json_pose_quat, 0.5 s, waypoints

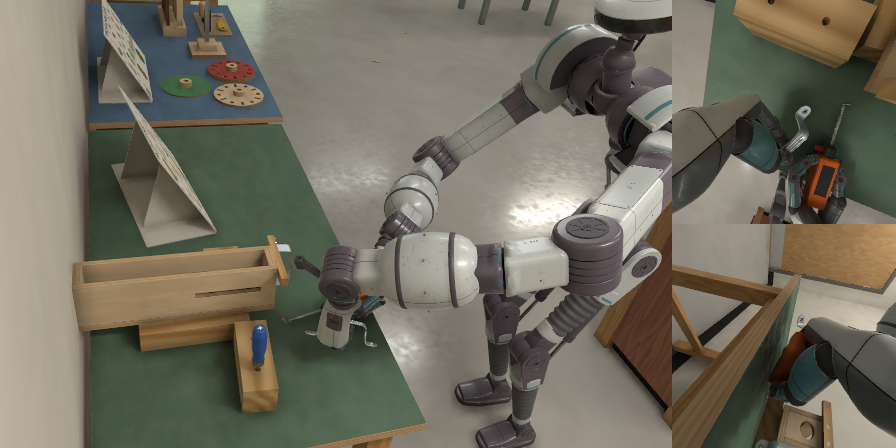R 755 170 834, 91 11 -40, -11 99 2, 36, tips 26 30 154, 30 87 155, 5 85 154. L 775 269 879, -49 -63 -61, -27 -55 79, 2, tips 21 -47 153, 29 -69 155, 6 -69 154. Base. Camera 1146 1197 1888, -26 -76 -60, -97 23 13
{"right": {"position": [0.755, 0.170, 0.834], "rotation": [0.547, -0.041, 0.835, 0.037], "gripper": 0.036, "thumb": [0.026, 0.030, 0.154], "index": [0.030, 0.087, 0.155], "middle": [0.005, 0.085, 0.154]}, "left": {"position": [0.775, 0.269, 0.879], "rotation": [0.410, 0.864, -0.239, -0.169], "gripper": 0.002, "thumb": [0.021, -0.047, 0.153], "index": [0.029, -0.069, 0.155], "middle": [0.006, -0.069, 0.154]}, "base": [0.000, 0.000, 0.000]}

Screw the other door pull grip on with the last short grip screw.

{"right": {"position": [0.777, 0.166, 0.836], "rotation": [0.558, -0.043, 0.827, 0.043], "gripper": 0.020, "thumb": [0.027, 0.058, 0.146], "index": [0.030, 0.069, 0.150], "middle": [0.005, 0.079, 0.151]}, "left": {"gripper": 0.000, "thumb": [0.026, -0.070, 0.144], "index": [0.029, -0.053, 0.149], "middle": [0.006, -0.061, 0.151]}}
